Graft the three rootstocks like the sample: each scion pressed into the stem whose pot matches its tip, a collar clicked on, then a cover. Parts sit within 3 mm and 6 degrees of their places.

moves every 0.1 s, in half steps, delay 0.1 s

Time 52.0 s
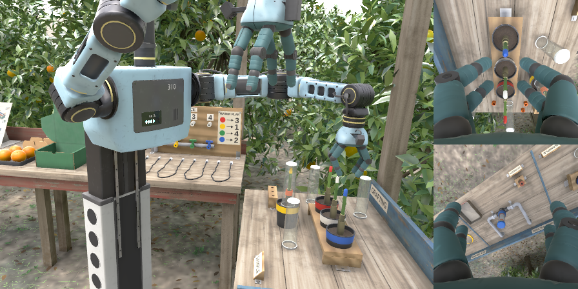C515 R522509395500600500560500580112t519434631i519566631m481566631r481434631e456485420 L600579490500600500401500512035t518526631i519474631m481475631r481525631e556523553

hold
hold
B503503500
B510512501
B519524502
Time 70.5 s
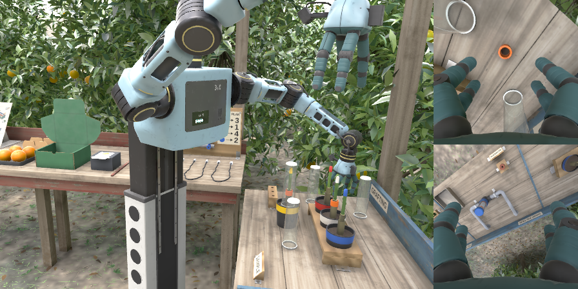C515 R558509405500600500559500581112t519434631i519566631m481566631r481434631e491485429 L631631576495600508589501546076t519546631i519454631m481454631r481546631e574536601

L497506499499496498500
hold
hold
hold
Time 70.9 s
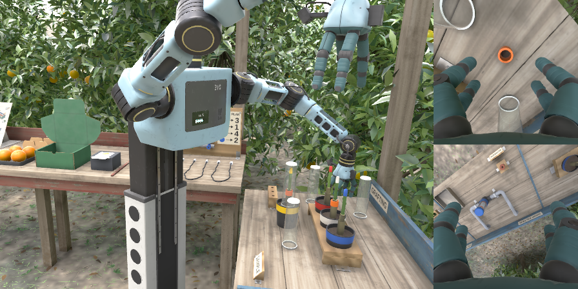C515 R558509405500600500559500581112t519434631i519566631m481566631r481434631e491485429 L631634576496600507586500551076t519546631i519454631m481454631r481546631e575537600

hold
hold
L497496499
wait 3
L496516501t500494500i500506500m500505500r500495500
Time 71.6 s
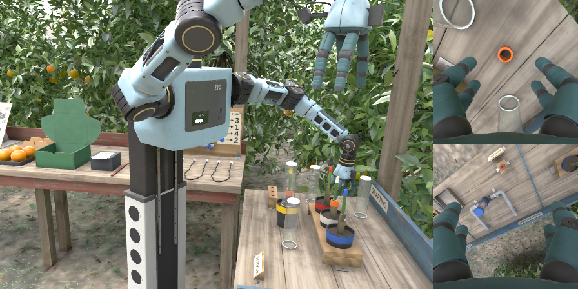C515 R558509405500600500559500581112t519434631i519566631m481566631r481434631e491485429 L631634576496600508586500551076t519546631i519454631m481454631r481546631e575537600

L495536504t500488500i500512500m500511500r500489500
L495548504t500488500i500512500
L496546501t500488500i500512500m500511500r500489500
L497532499t500490500i500511500m500511500r500489500
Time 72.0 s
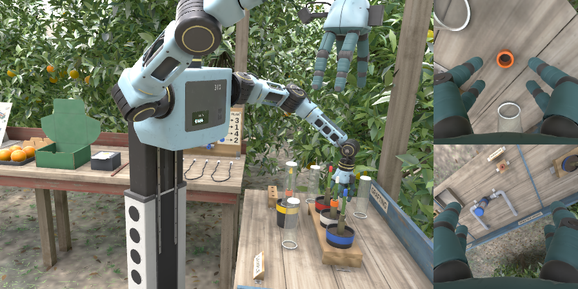C515 R558509405500600500559500581112t519434631i519566631m481566631r481434631e492485429 L631640577495600507586500551055t519535631i519464631m481463632r481537632e576539598

Lt500495500i500505500m500510500r500490500
Lt500495500i500505500m500505500r500495500
Li500503499m500503499r500497499
Lt500493499i500510498m500508498r500492498
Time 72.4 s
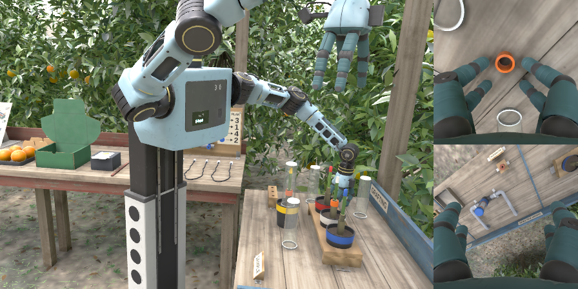C515 R558509405500600500559500581112t519434631i519566631m481566631r481434631e491485429 L631643576496600507586500551040t519527631i519471631m481472632r481528632e576541596

Lt500499500i500502500m500502500r500498500
Lt500490500i500510500m500512500r500488500
L498502501t500497500i500503500m500503500r500497500
Lt500491497i500512496m500513496r500487496
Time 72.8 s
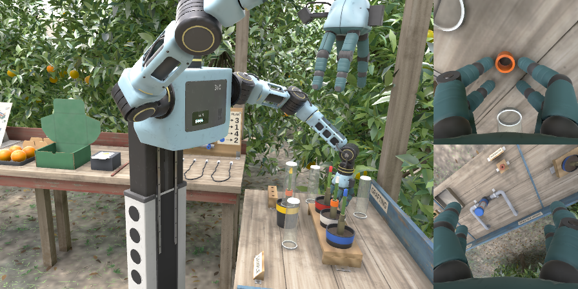C515 R558509405500600500559500581112t519434631i519566631m481566631r481434631e492485429 L631643577496600508586500551027t519521631i519478631m481479631r481522631e576541596

L496502500t500496500i500504500m500505500r500495500
Lt500499500i500501500m500502500r500498500
Lt500493498i500511497m500508497r500492497
Lt500486494i500521491m500518491r500482491
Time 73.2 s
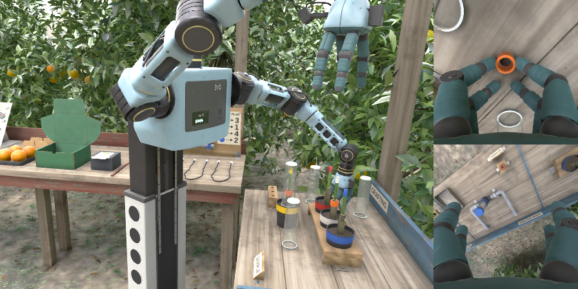C515 R558509405500600500559500581112t519434631i519566631m481566631r481434631e492485429 L630644577496600508586500551022t519518631i519481631m481485630r481515630e576542596

Lt500483493i500526488m500522489r500478489
Lm500516492r500484492
Lt500483493i500526488r500487493
Lm500513494r500487494
hold
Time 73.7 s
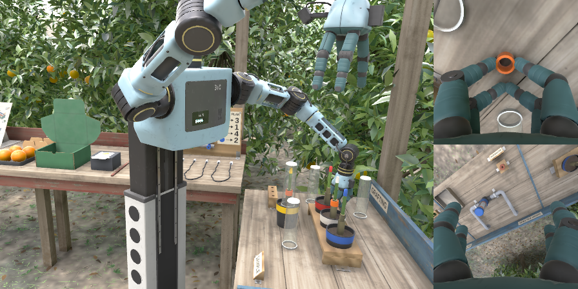C515 R558509405500600500559500581112t519434631i519566631m481566631r481434631e492485429 L630644577496600508586500551018t519516630i519482630m481494626r481506626e577542596

hold
L497466499500506500500
L497430497500512500500
L491390488500522500500
L483368479500532500500
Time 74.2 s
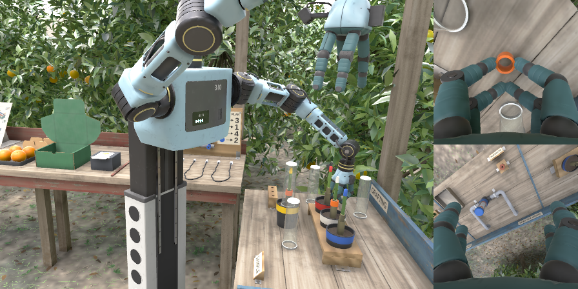C515 R558509405500600500559500581112t519434631i519566631m481566631r481434631e492485429 L630637576496600508588500547018t519516630i519482630m481495627r481506627e576539598

L474358467500538500500
L468358457500542500500
L462364446501542502500
L458370437501542502500
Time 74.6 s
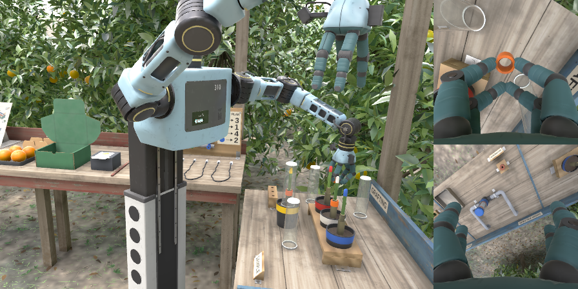C515 R558509405500600500559500581112t519434631i519566631m481566631r481434631e492485429 L626614570499600508596499527018t519516630i519482630m481495627r481506627e569532607

L453376428501542502500
L447380424501542502500
L442388415501542502500
L437398409499542503500
